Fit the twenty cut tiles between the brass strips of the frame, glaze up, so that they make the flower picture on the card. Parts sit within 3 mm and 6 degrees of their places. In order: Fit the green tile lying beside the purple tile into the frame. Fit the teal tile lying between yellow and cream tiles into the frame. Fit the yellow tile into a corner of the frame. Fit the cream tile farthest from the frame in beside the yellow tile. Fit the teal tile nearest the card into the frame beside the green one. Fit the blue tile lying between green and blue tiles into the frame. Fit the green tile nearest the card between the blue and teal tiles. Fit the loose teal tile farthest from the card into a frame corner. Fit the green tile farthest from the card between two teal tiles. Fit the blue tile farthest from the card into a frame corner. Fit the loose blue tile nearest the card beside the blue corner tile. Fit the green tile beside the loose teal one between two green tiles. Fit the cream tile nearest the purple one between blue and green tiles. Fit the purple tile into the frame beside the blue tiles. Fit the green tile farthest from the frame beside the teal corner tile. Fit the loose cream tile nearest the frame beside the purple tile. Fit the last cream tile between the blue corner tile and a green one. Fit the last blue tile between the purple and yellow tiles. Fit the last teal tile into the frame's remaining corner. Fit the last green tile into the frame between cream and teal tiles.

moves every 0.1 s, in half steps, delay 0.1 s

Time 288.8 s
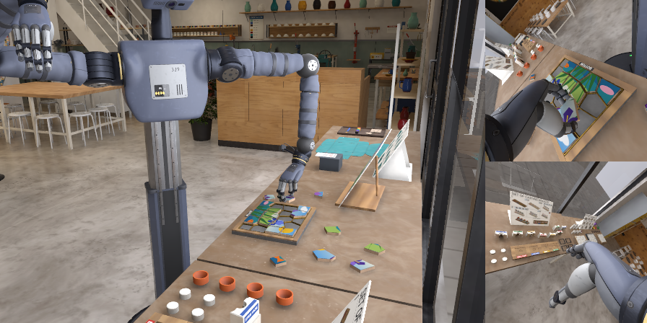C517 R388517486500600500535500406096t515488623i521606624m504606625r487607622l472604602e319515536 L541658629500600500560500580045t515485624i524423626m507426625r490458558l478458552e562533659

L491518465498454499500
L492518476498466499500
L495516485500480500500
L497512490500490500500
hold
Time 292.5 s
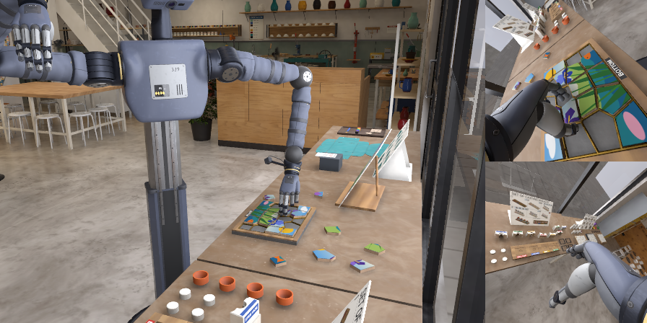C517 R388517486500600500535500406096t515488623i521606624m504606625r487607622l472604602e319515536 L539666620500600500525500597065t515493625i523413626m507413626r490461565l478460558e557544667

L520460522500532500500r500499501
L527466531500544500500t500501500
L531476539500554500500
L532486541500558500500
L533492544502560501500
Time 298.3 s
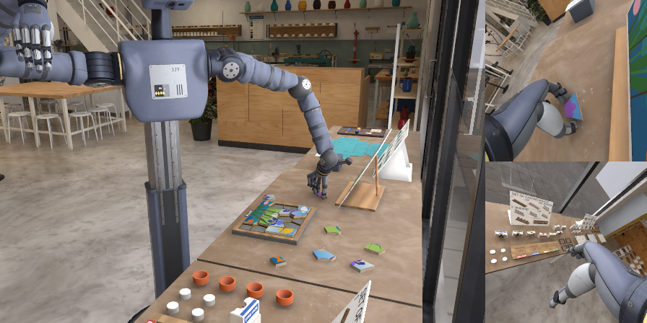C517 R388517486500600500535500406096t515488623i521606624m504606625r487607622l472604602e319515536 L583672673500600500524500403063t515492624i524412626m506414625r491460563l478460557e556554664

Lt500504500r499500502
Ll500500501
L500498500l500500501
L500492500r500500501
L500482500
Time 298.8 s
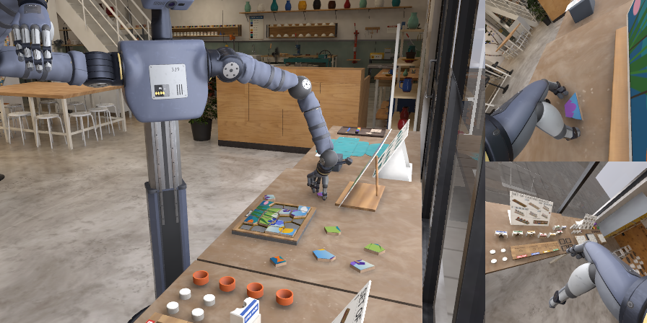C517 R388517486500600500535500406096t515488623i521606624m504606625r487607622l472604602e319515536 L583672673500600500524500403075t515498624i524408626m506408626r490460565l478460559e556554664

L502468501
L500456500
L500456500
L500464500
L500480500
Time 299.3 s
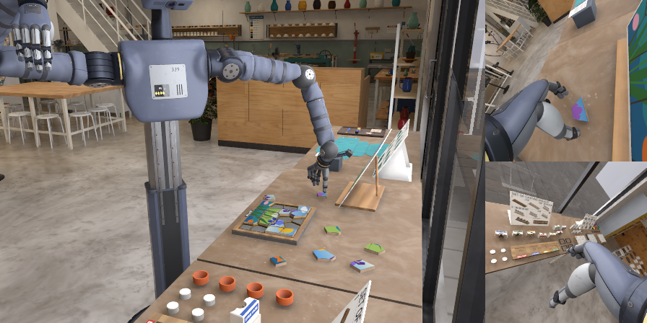C517 R388517486500600500535500406096t515488623i521606624m504606625r487607622l472604602e319515536 L583663673501600500524500403075t515498624i524408626m506408626r490460566l478460559e559543662

hold
L499500502
hold
hold
hold
L503486499500494500500
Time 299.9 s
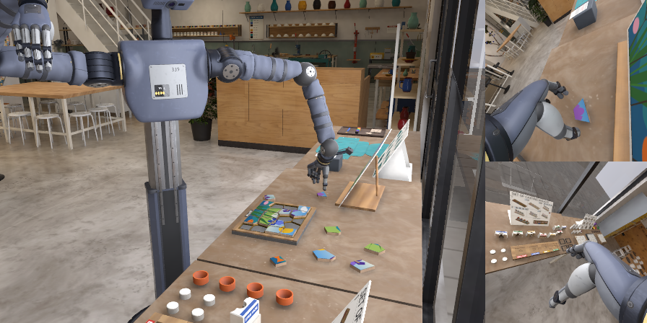C517 R388517486500600500535500406096t515488623i521606624m504606625r487607622l472604602e319515536 L583661673500600500524500403075t515498624i524408626m506408626r490460566l478460559e560540662

L508476496500484500500
L510482495500478500500
L512500496500476500500
L511526498500476500500
L509548499499480502500
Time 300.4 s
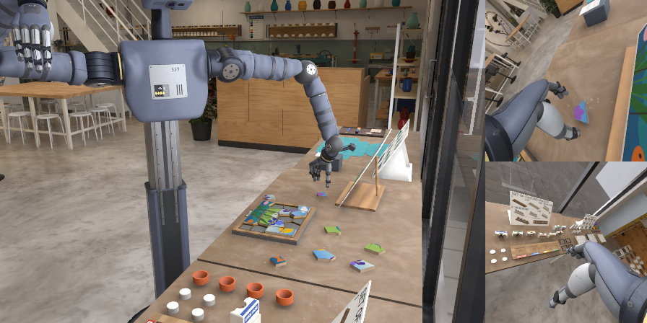C517 R388517486500600500535500406096t515488623i521606624m504606625r487607622l472604602e319515536 L585659672501600500540500408075t515498624i524408626m506408626r490460566l478460559e560543662

L504548499500488500500
L503534499498492499500
L503516499
hold
hold
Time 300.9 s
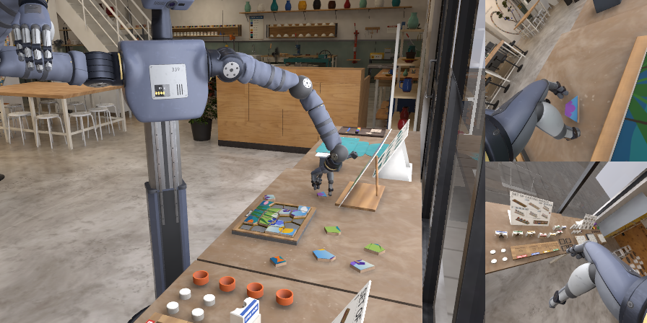C517 R388517486500600500535500406096t515488623i521606624m504606625r487607622l472604602e319515536 L586668672500600499548499412075t515498624i524408626m506408626r490460566l478460559e556553663

L497500501
L499502502
L500514500
L498526499
L498524499
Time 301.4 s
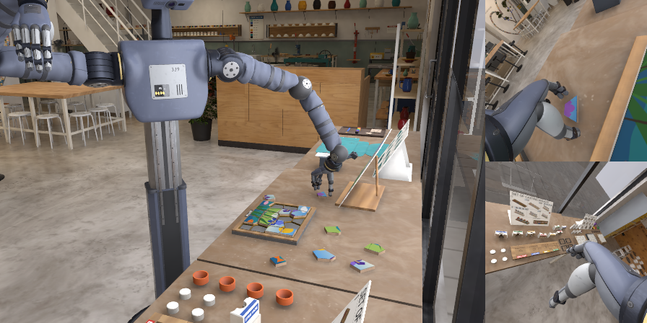C517 R388517486500600500535500406096t515488623i521606624m504606625r487607622l472604602e319515536 L586669672500600499548499412075t515498624i524408626m506408626r490460566l478460559e556555663

L500514500
hold
hold
hold
Lt500492500i500508500m500508500
Lt500488500i500511500m500512500
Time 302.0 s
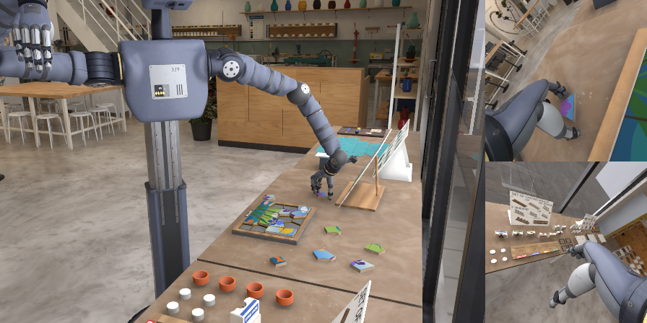C517 R388517486500600500535500406096t515488623i521606624m504606625r487607622l472604602e319515536 L586672672500600499548499412075t515498624i524408626m506408626r490460566l478460559e554559662

Lt500488500i500511500m500512500
Lt500499500i500500499m500501500
Lt500496500i500502500m500502499r500500499l501500499
Lt500494500i500503500m500503499r500500497l501500497
Lt500493499
Lt500493500i500504500m500504500r500500497l500500498
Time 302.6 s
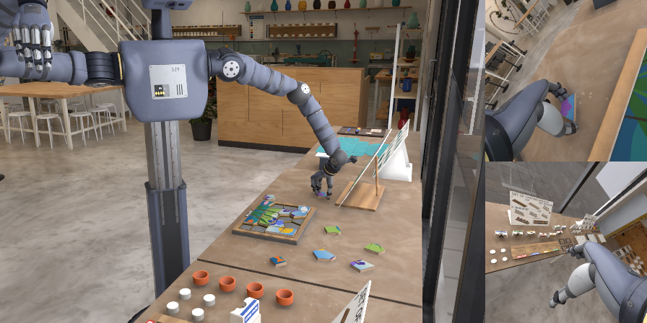C517 R388517486500600500535500406096t515488623i521606624m504606625r487607622l472604602e319515536 L586672672500600499548499412052t515486625i524419625m506420625r490460565l479460558e554559662

Li500504500m500505500r500500497l500500498
Lt501493499l500499498
Lr500500497l501499498
L501490498t500493499i500505499m500504499l500499498
L498472493502502501500i500505499m500504499r500499498l500499498
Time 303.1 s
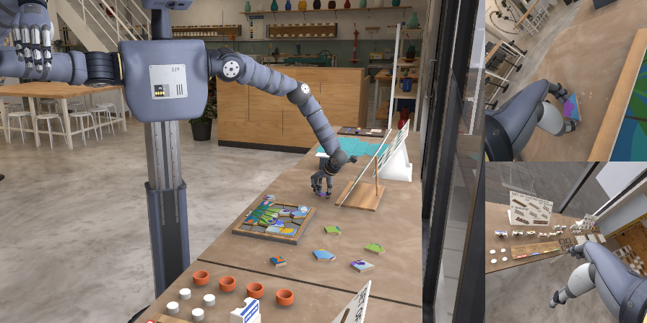C517 R388517486500600500535500406096t515488623i521606624m504606625r487607622l472604602e319515536 L586672672500600499548499412042t516480624i524422625m506425625r490460560l479459554e555558662

L491454478500504500500t500496500
L476442455500508500500t500505501i500499501m500498501r500500506l501502506
L464444434500512500500
L473466452m500497501
Lr500500502l500500502
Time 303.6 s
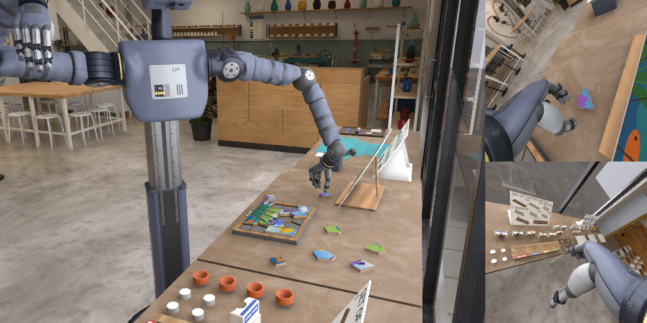C517 R388517486500600500535500406096t515488623i521606624m504606625r487607622l472604602e319515536 L581660661501600500542500409042t515481624i524424626m506425625r490460564l479461558e560542661

hold
Lr500500501
L500498500500498500500t500505500i500495500m500495500
L498488495500490500500t500507500i500493500m500493500
L498482489500476500500
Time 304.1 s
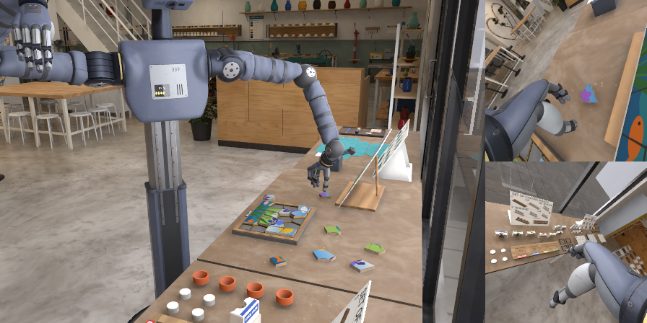C517 R388517486500600500535500406096t515488623i521606624m504606625r487607622l472604602e319515536 L580659661500600500543500410048t515485625i524421626m506421626r490460566l479461560e560541660

L497484480500460500500
L495488473499446502500
L494494470499438502500
L494498468500434500500
L493500468500432500500
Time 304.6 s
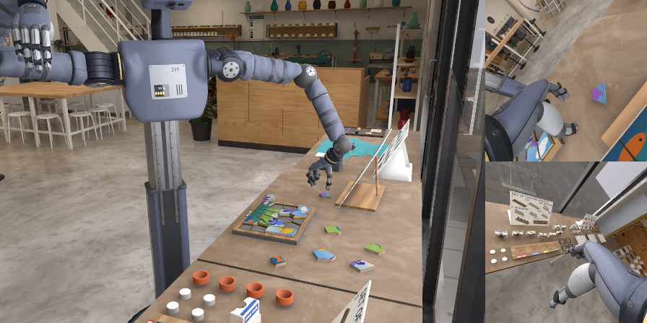C517 R388517486500600500535500406096t515488623i521606624m504606625r487607622l472604602e319515536 L579655655500600500574500433056t515489625i524417626m506417625r490460566l479461560e560543660

L493500466500430500500
L491502465500432500500
L493502466500432500500
L493504468500432500500
L491504467498432499500
